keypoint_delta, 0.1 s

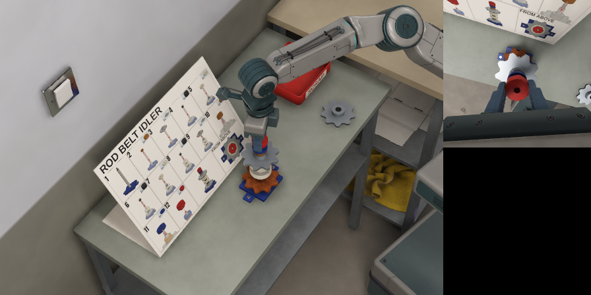R 5 1429 1086, 0 100 0, 25 0 97, 36. Camera 1621, -5 80 60, 100 6 0

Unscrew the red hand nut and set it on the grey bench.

R501499500498500514501501487
